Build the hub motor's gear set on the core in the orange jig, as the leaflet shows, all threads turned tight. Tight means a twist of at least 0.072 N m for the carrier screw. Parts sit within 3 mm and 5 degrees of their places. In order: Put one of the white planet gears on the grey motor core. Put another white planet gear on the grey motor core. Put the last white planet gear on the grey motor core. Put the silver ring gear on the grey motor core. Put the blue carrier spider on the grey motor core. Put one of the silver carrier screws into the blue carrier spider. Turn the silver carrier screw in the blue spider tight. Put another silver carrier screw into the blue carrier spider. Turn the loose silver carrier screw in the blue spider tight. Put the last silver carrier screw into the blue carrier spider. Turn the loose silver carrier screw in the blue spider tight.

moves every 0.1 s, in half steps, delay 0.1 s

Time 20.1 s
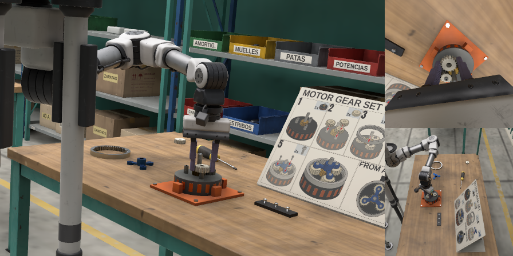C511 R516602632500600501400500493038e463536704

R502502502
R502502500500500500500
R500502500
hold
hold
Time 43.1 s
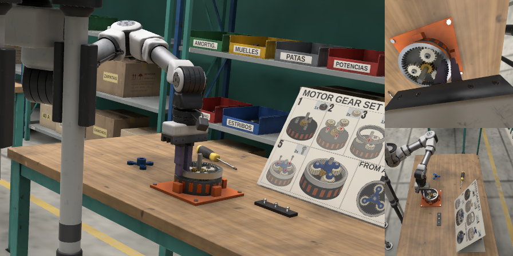C511 R504605631502600501425502434010e456530706

R500508500
R500504500
R500502500502500498500
hold
hold
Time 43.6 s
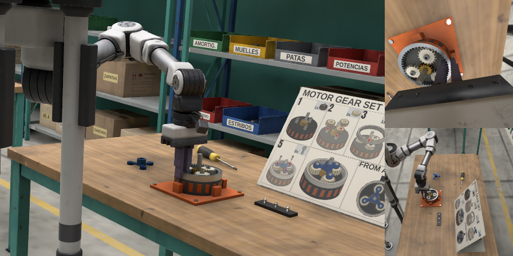C511 R504607631502600501425502434010e456530706

R500498500
hold
hold
hold
R500500500500500500510
R500500500500500500508
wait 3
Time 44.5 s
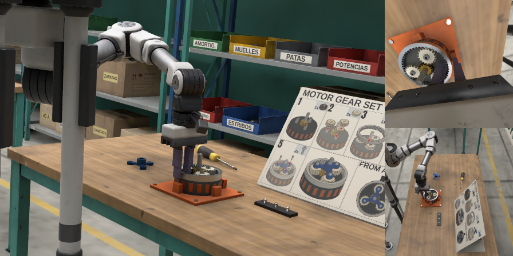C511 R504607631502600501425502434018e456531706

hold
R500480500
R500456502500500500522
R495426512
R486410527500498500500
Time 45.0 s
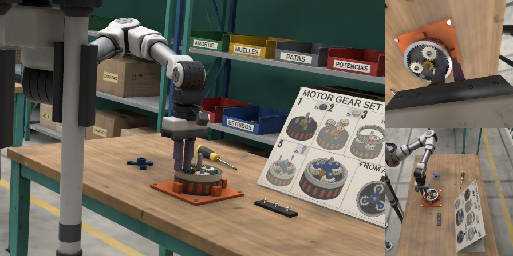C511 R504600631502600501424502435020e455528706

R470434560498496500500
R455472594498494502500
R446504612500494502500
R446522612500494500500
R446532610500494500500
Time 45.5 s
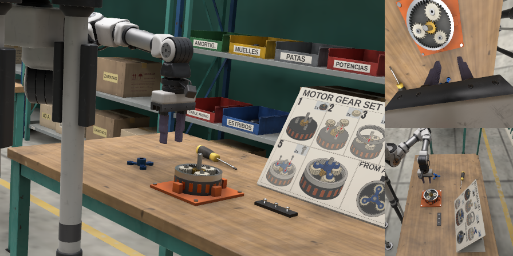C511 R493590652502600500427502431040e429527712

R446534610500494502500
R448536610500494502500
R450536608500494502500
R455532596
R462528579502496500500e430528481
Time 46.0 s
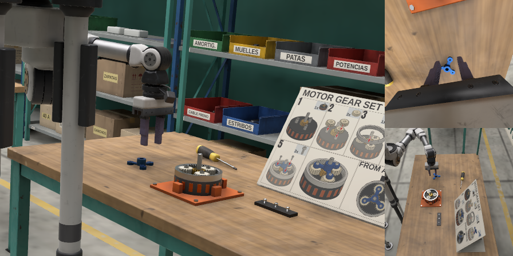C511 R479599681501600500431501428040e395538711

R472520556e453522485
R483514537500498500500
R491506519
hold
hold
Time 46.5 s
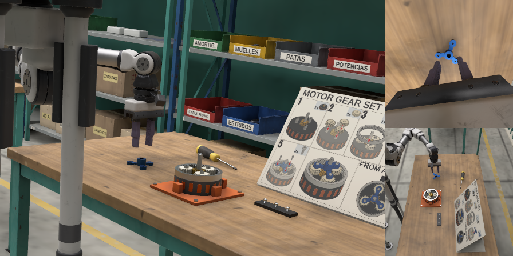C511 R473603692502600500432501426040e383543708

R502500500
R502502500
R502514500
R502528498
R502542498500500502500
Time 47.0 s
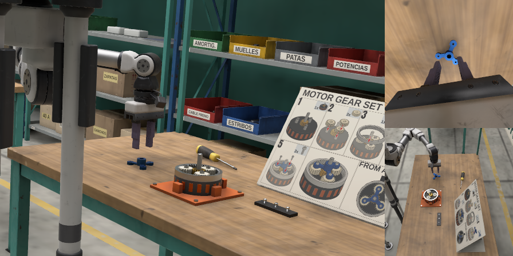C511 R474605692502600500432501426040e384543708

R500546500
R500540500
R502528500
R502514498
R500504500
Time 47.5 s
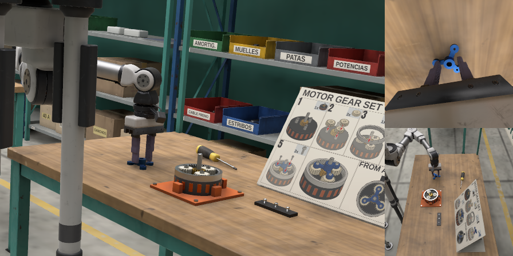C511 R474615692501600500432500426040e385548709

hold
hold
R500500500500500500460
hold
hold
hold
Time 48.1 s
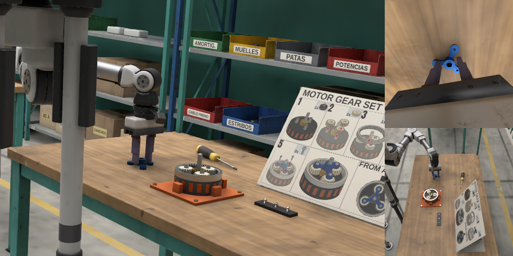C511 R474615692501600500432500426031e385548709

hold
hold
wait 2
R500480500
R504456496
R515430481
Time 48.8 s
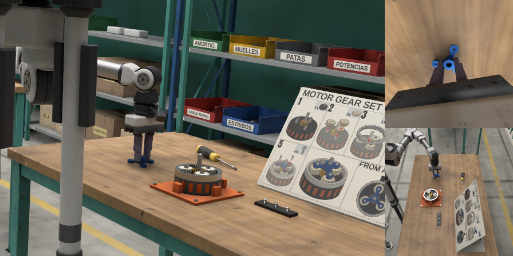C511 R474612692501600500432501426025e385547709

R529416462
R546426438
R560442421
R568452411
R569456407
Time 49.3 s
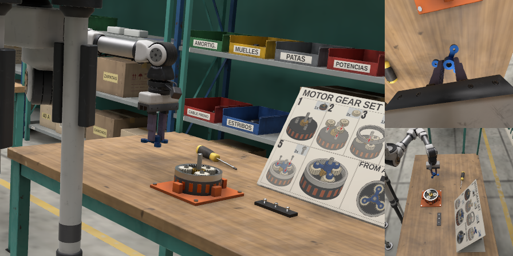C511 R485594677501600500432501426025e399536712

R569460407
R569466407500500498500
R571474406
R569482407
R560496417
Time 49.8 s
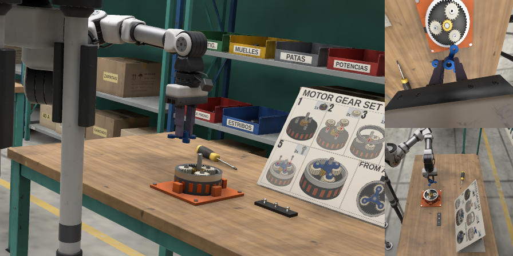C511 R505585652501600500432501426025e431525711

R549508434e585500478
R531520460e553510488
R517524481
R506516494
hold
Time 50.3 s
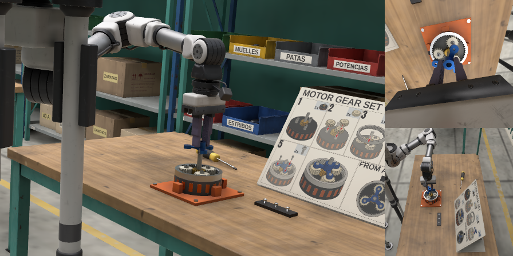C511 R514588640501600500432501426025e451524706

hold
hold
R500502500
R500504500500502498500
R500506500
R500508500
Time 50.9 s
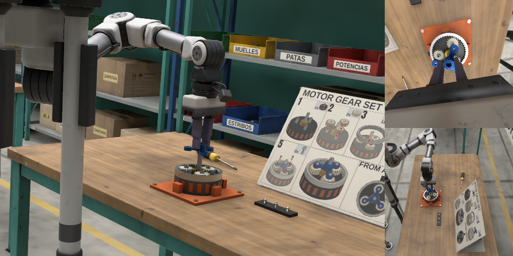C511 R514589640502600500432501427025e452525706

R500510500
R500510500
hold
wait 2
R500502500
R500508500
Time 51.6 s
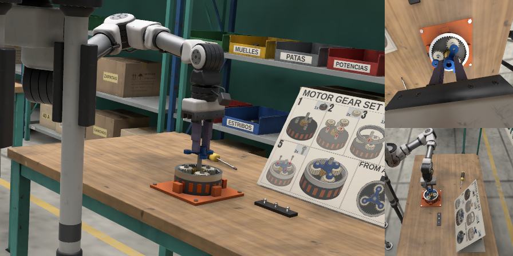C511 R514591640502600500432502427025e452525706

R500512500
R500512500
R500510500
R500510500
R500512500
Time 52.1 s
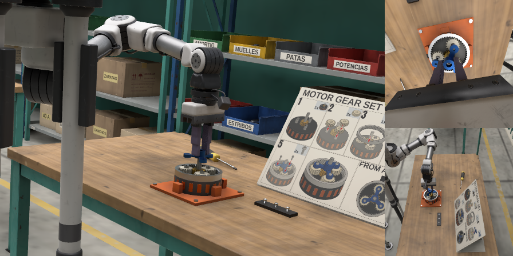C511 R514594640502600500432501427025e452527706

R500512498
R500512498
R500510500
R500510500
R500512500
